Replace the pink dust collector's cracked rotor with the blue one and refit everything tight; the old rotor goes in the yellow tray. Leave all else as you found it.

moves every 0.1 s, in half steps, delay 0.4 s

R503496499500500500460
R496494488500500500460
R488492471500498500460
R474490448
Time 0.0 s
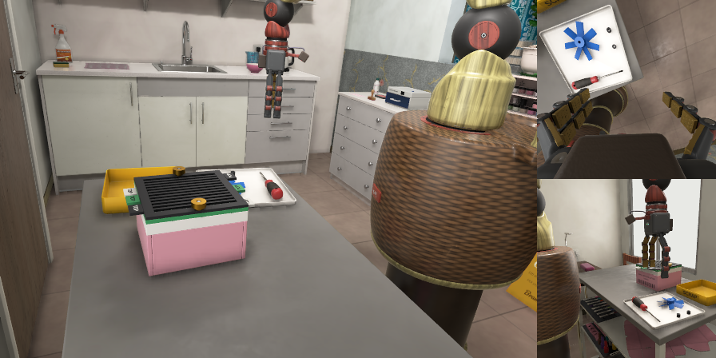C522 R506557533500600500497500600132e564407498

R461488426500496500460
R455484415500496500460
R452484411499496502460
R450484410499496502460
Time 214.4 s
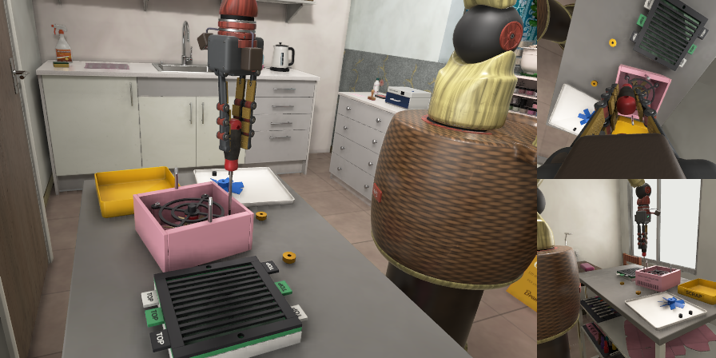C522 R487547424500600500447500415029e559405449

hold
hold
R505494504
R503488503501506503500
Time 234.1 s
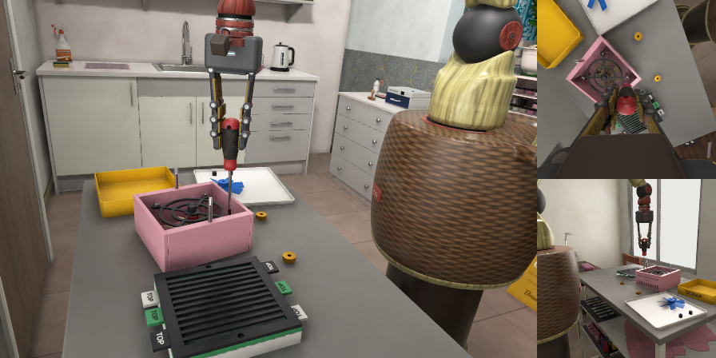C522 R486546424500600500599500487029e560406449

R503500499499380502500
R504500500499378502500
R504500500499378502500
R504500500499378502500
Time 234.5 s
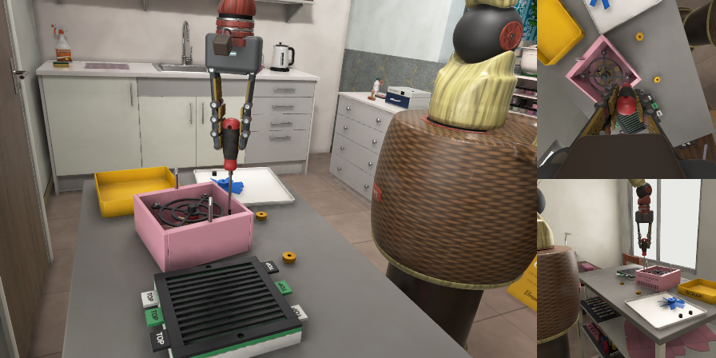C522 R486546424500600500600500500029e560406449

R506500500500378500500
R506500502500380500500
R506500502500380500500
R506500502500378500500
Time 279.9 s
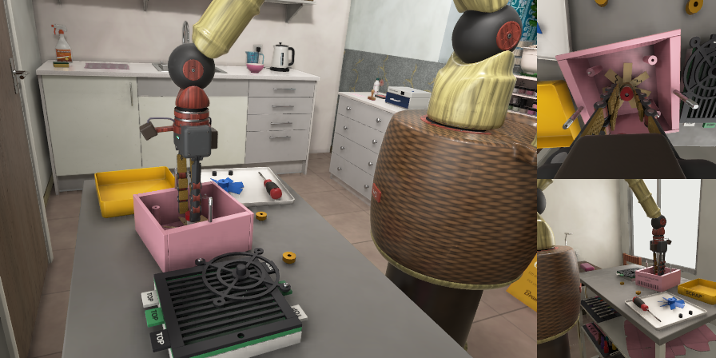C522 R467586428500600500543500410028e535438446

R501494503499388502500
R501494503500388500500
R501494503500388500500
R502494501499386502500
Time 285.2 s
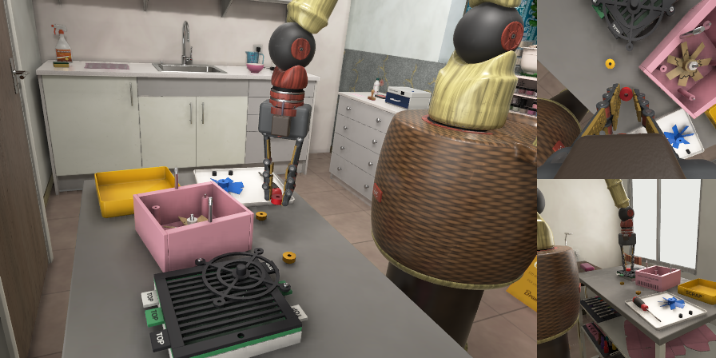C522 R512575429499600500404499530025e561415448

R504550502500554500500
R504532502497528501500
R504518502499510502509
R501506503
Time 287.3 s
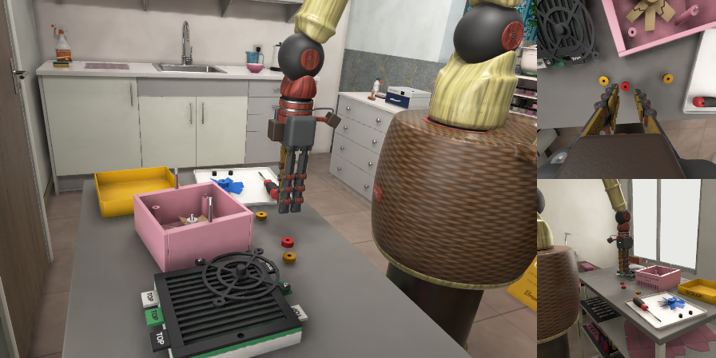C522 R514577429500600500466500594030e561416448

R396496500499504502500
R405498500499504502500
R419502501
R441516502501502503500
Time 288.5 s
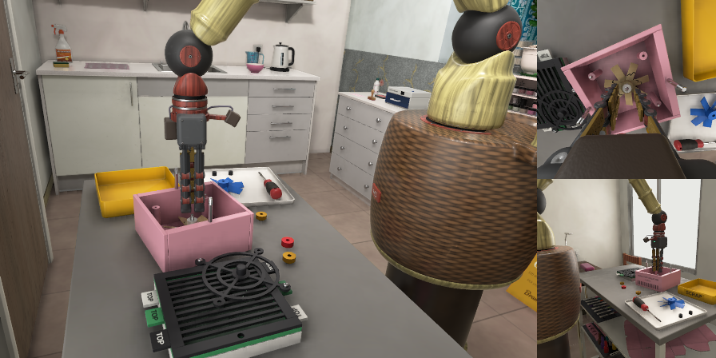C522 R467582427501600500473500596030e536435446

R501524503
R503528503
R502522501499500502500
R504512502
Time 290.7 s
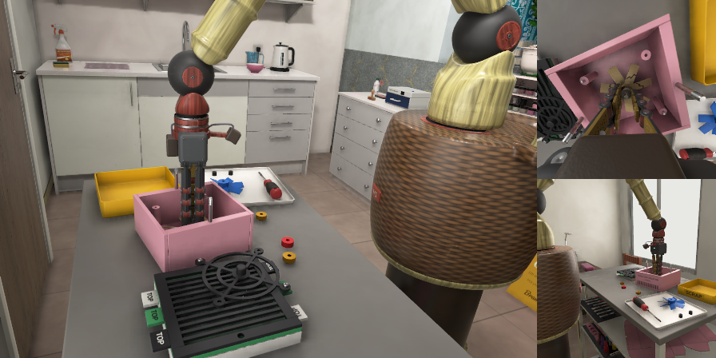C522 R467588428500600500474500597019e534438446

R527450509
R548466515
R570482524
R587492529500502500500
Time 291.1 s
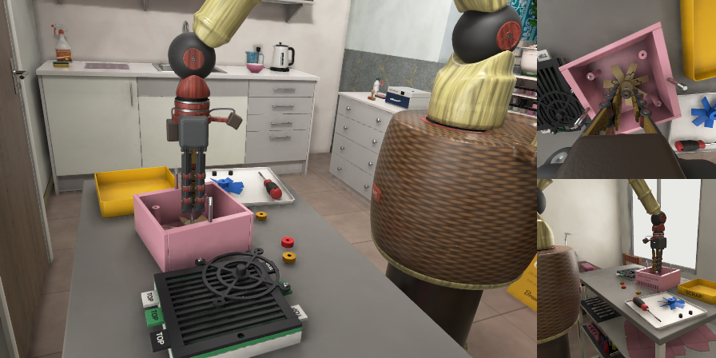C522 R468580428500600500474500597019e537433447

R599496532
R603498534
R597506533
R586516529
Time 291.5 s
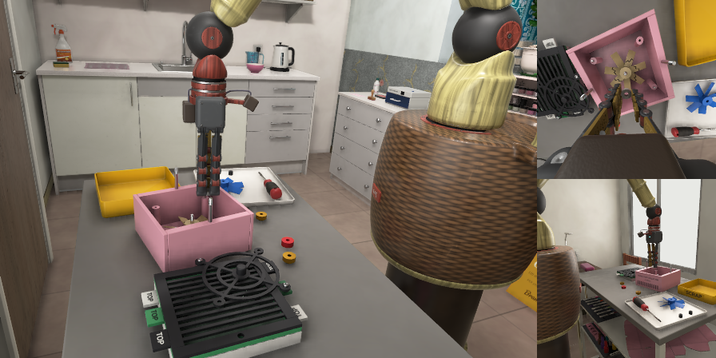C522 R477573431500600500474500596019e545424449

R566534523501502498500
R548552515
R527572509
R515582506
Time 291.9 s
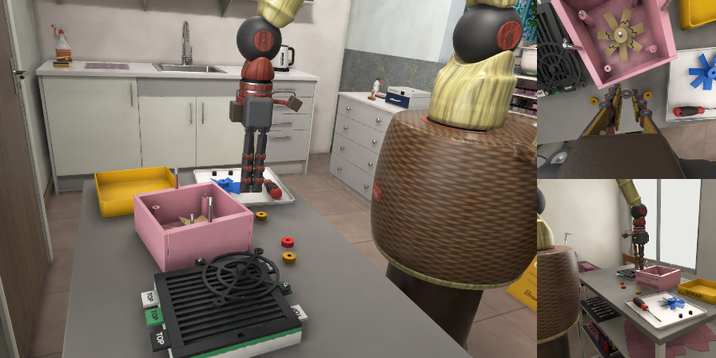C522 R498573438499600500475500597019e556417453

R507574503
R506554502
R503534503
R503520503499502502509
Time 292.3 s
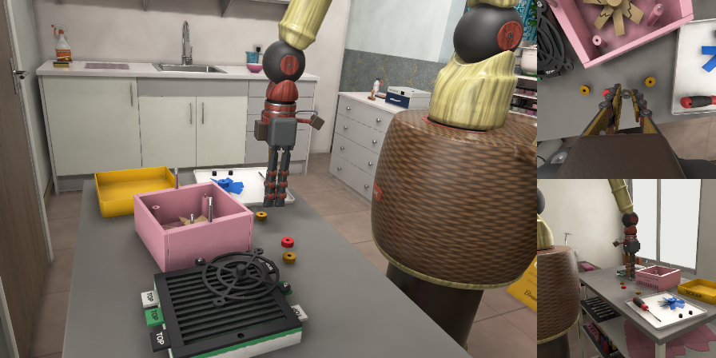C522 R508585441500600500475500597019e553421453

hold
R504500502500500500500
hold
hold
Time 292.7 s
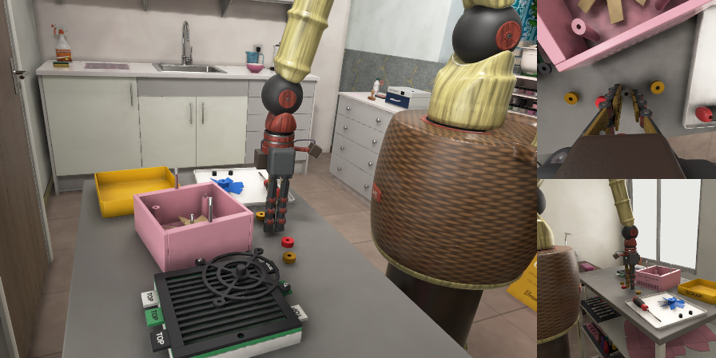C522 R509598442500600500475500597019e546431451

hold
hold
hold
R501478503
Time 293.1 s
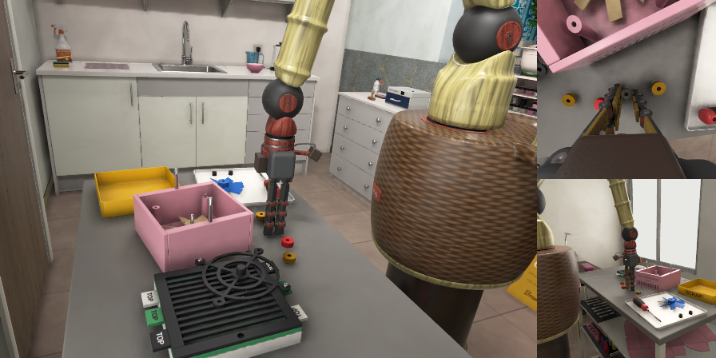C522 R509600442500600500476500597022e545432451

R501454503500500500511e524472505
R500428500e539456510
R500414500
R488412497
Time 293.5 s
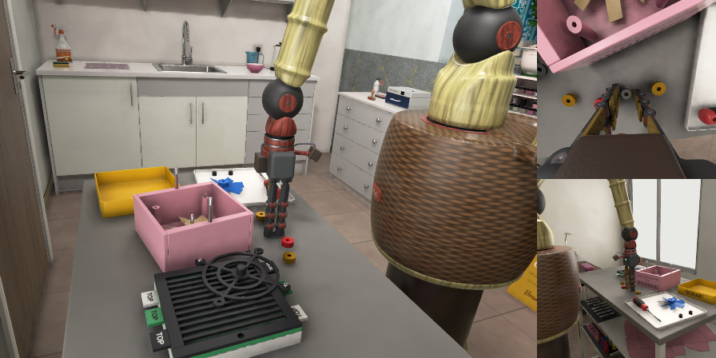C522 R509599442500600500476500597028e545432451

R474424494498498499500
R456444486
R440460482
R423478477
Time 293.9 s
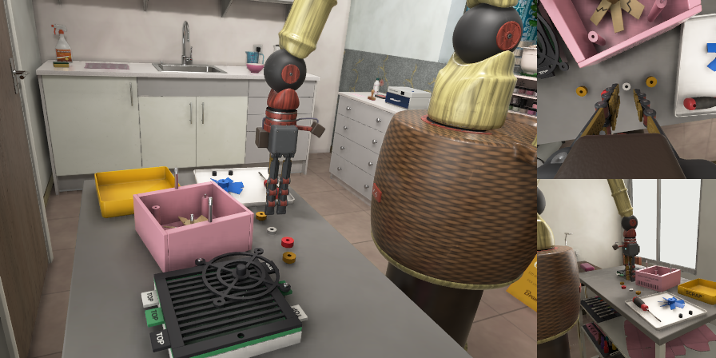C522 R509584442499600500476500597030e554422453

R410490472500498500500
R404496469
R406496472
R419498477
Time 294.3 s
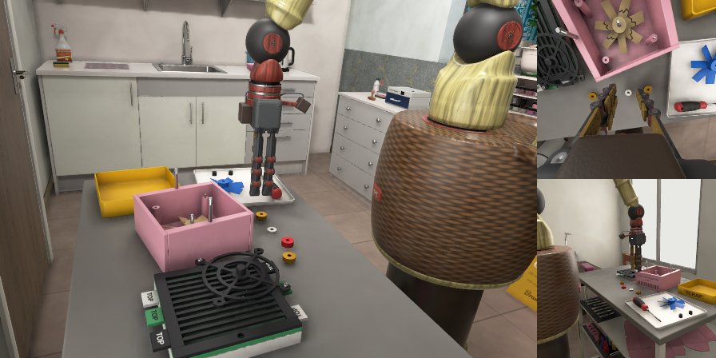C522 R498573438500600499475501597039e557417453

R432504481
R454520485499498502500
R471534490
R488542497
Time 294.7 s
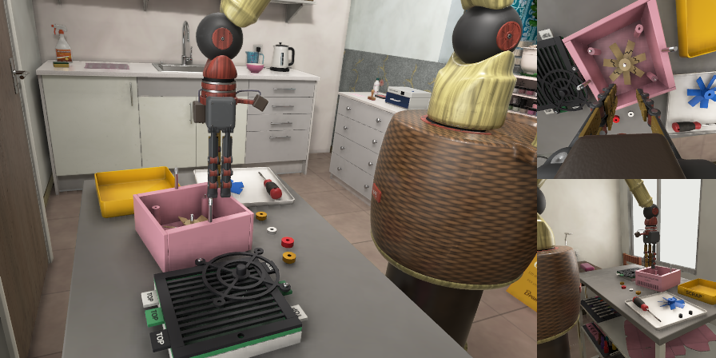C522 R477573431501600500474500597039e546424449

R497538501
R503522503
R503504503
hold
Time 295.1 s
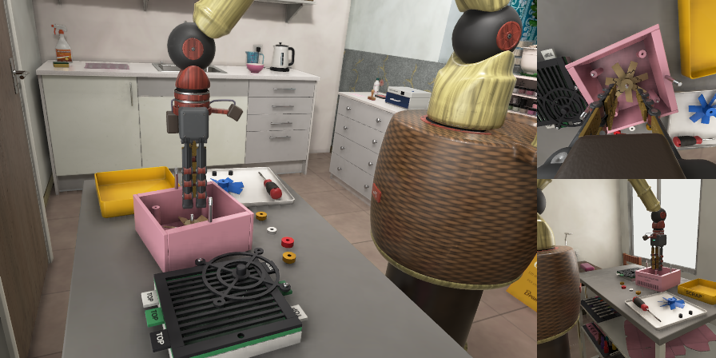C522 R467579427501600500474500596039e538432447

hold
R501514503
R501530503
R503536503
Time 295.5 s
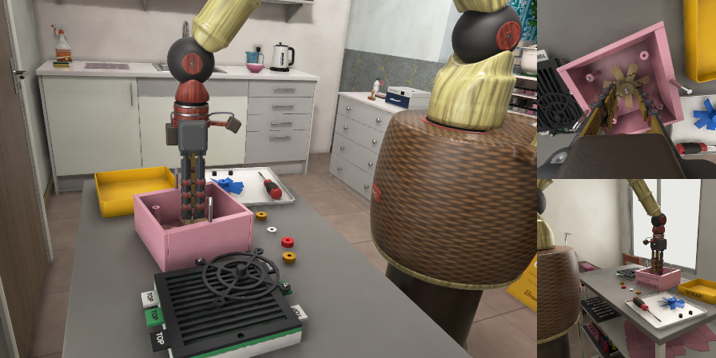C522 R467583427500600500474500596039e536436446

R501528503
R503516503
hold
hold
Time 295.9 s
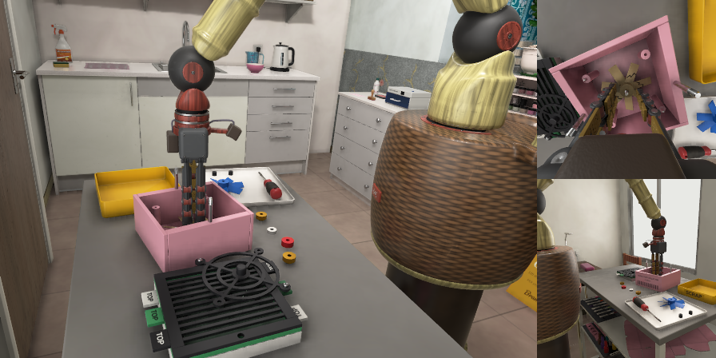C522 R467588428500600500474500596039e534438446

R504496502500500500487
hold
hold
hold
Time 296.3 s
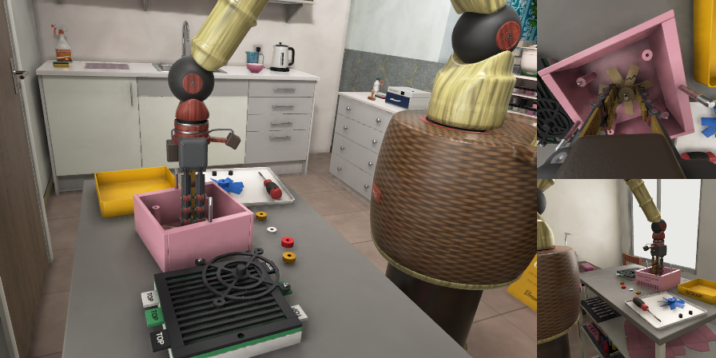C522 R467591428500600500474500596039e533441446

hold
hold
hold
hold
R501496503500500500496
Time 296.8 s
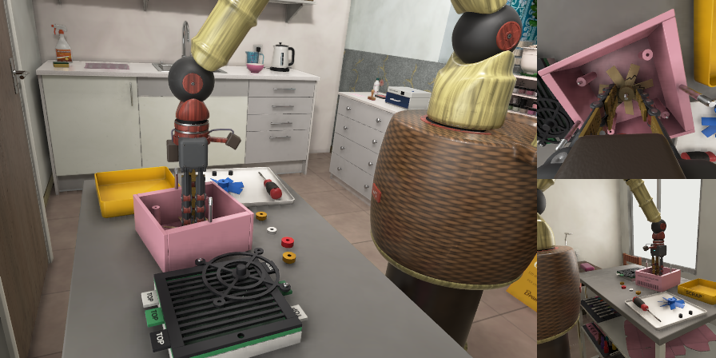C522 R467592428500600500474500596037e533441446

hold
hold
R502480501
R504464502
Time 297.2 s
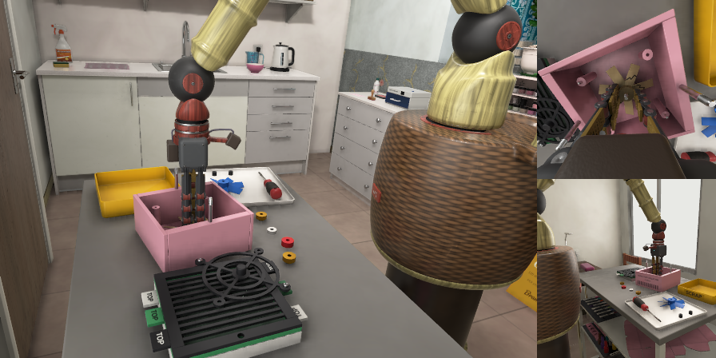C522 R467592428500600500474500596029e533441446

R504456502
R504456502
R501454503
R501450503500502500500
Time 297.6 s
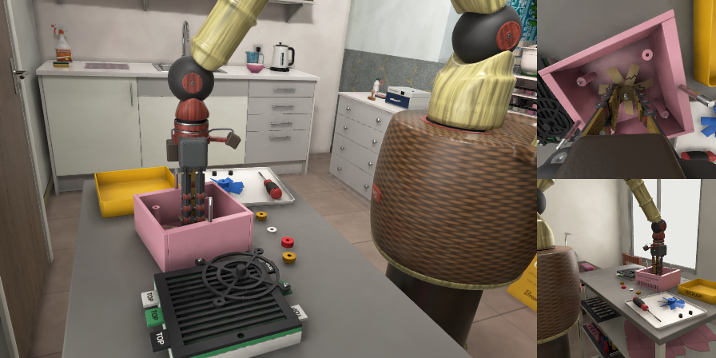C522 R467591428500600500474500596028e533440446

R501434503500504500500
R500416500500506500500
R501412503500506500500
R500422506500506500500
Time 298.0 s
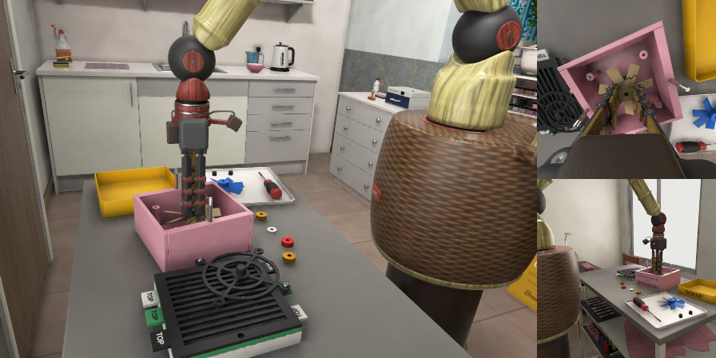C522 R468581428500600500474500596028e537434447

R487442516500506500500
R475462529501506498500
R459482548499506497500
R444492563500506500500
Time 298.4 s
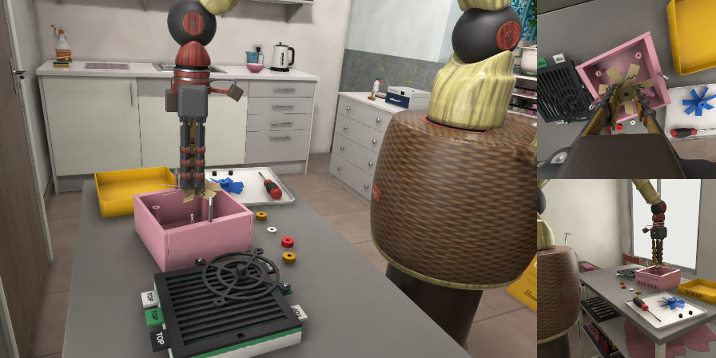C522 R467566428500600500477500597028e543425448

R438498578500508500500
R434494581501508503500
R432496582501508503500
R430496580501508503500
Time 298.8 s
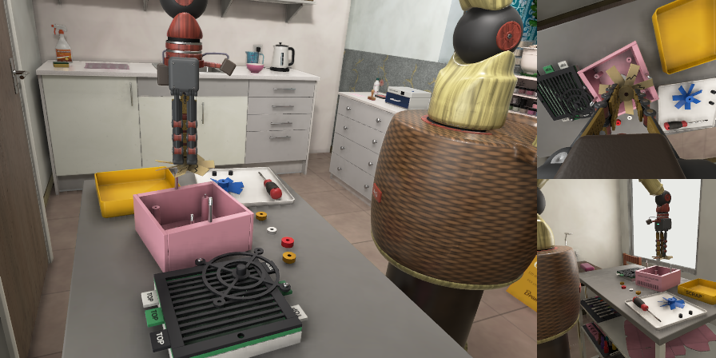C522 R462557433500600500482500598028e543422452

R430498580499508502500
R432500580501508503500
R436510576501508503500
R447522565502508501500
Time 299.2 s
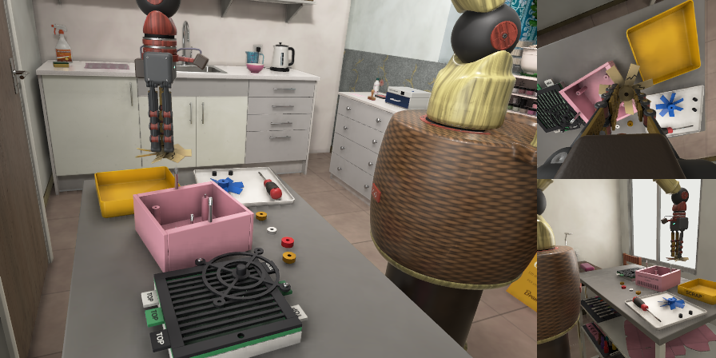C522 R446557450501600500488500599028e534429460

R460542550502508501500
R470560535501508503500
R485580520499508502500
R496586509499508502500
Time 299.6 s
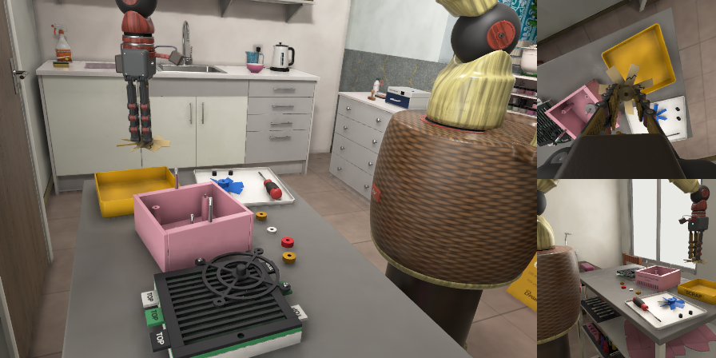C522 R431558467500600499494501600028e524439468

R501574503501506503500
R503552499501504503500
R503522497
R505506498
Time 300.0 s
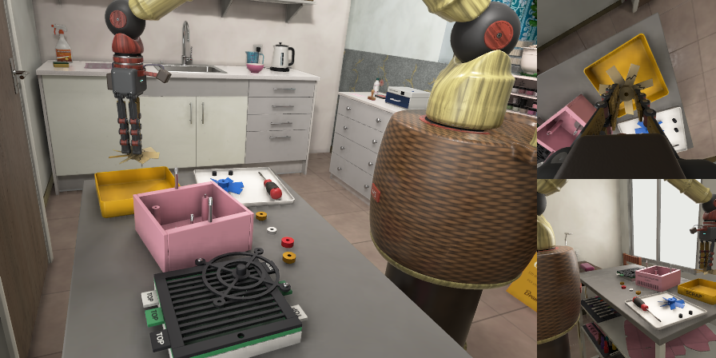C522 R423571475501600500500500600028e517453472

hold
hold
hold
hold
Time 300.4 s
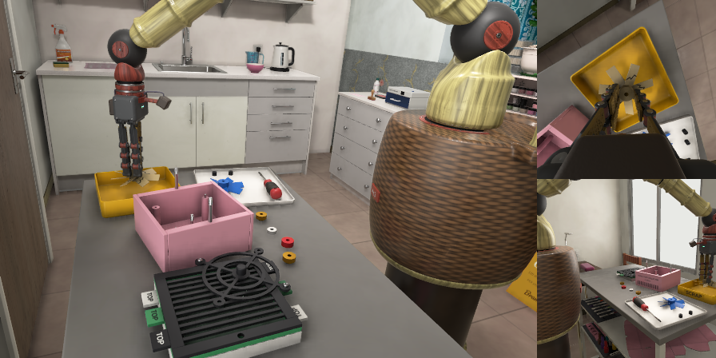C522 R423584475500600500503500600028e514460472

R505514504500502500500
R507530505
R506540507
R504538506
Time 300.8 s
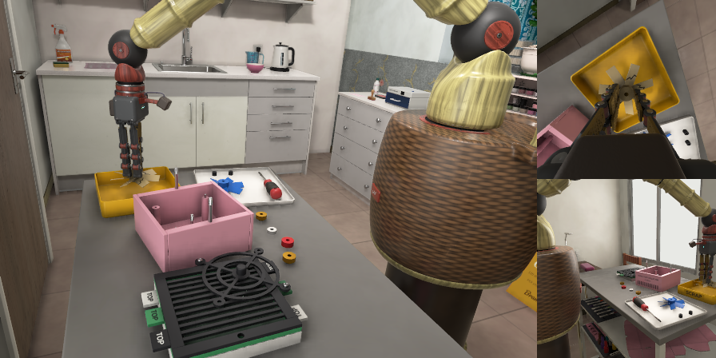C522 R423584475500600500503500600028e514460472

R505530504
R504518502499500502510
R502504501499500502509
hold
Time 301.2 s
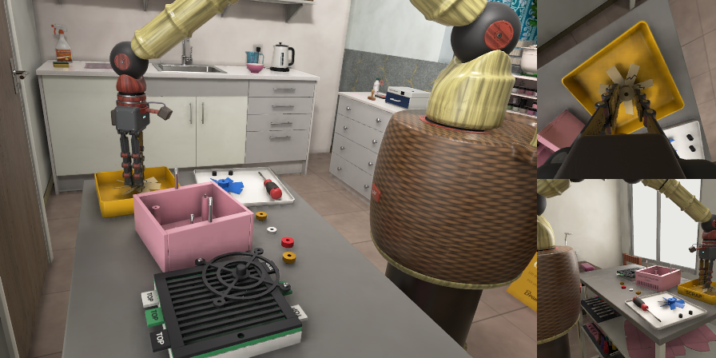C522 R423591476500600500504500600028e513464472

hold
hold
hold
hold
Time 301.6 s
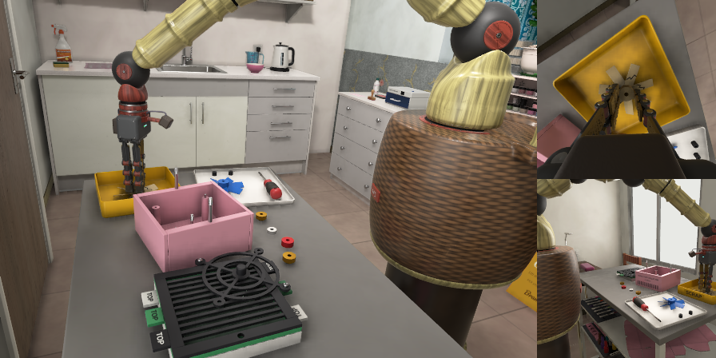C522 R423595476500600500504500600029e512467473

hold
hold
R504496500
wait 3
R504478502
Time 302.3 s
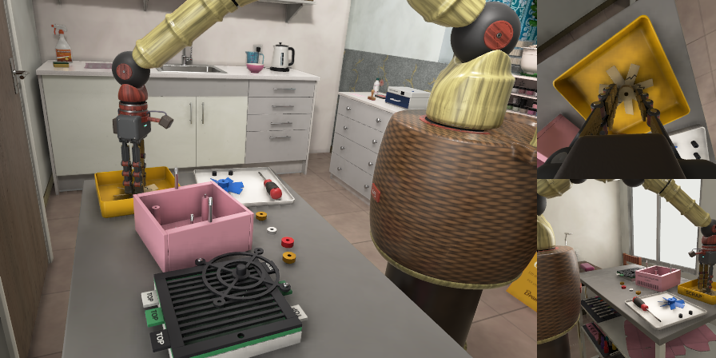C522 R423595476500600500504500600037e512467473

R504460500
R508446501500502500500
R519450506501504498500
R531458513500506500500
R547472517
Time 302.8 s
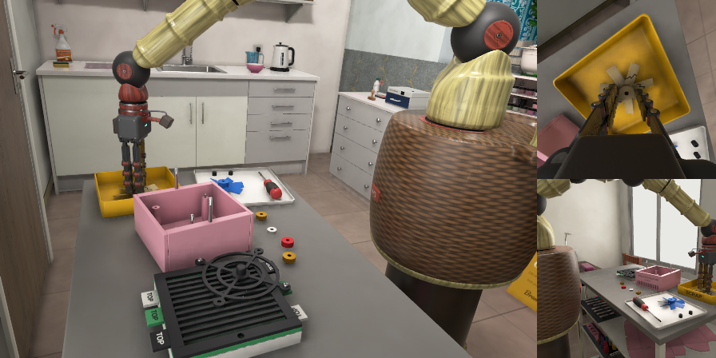C522 R424594476500600500504500600037e513466473

R566486523500504500500
R581494529500506500500
R590496533501506498500
R595496533501506498500
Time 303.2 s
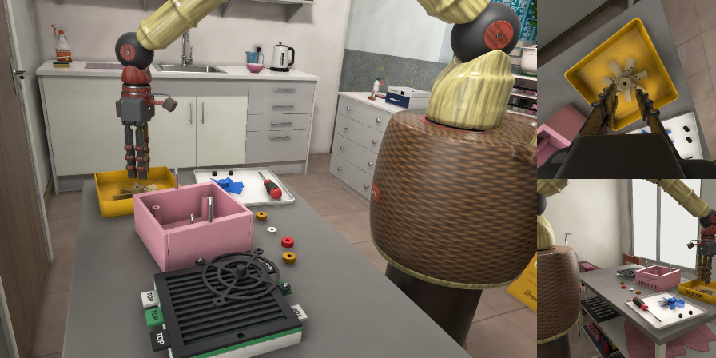C522 R427584477500600500507500600037e516457473

R595496533501506498500
R595496533501506498500
R591498531501506498500
R587500529499506497500
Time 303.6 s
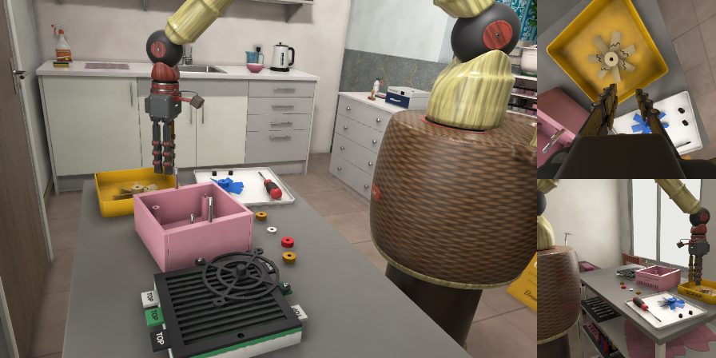C522 R443583483499600500510500599037e524445476

R570506524498506499500
R551514517500504500500
R533524509501504498500
R517528505
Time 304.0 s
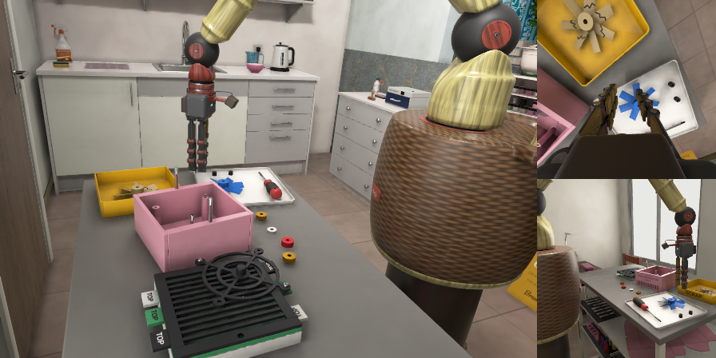C522 R463583491499600500515500599037e534435480

R507518503
hold
hold
hold
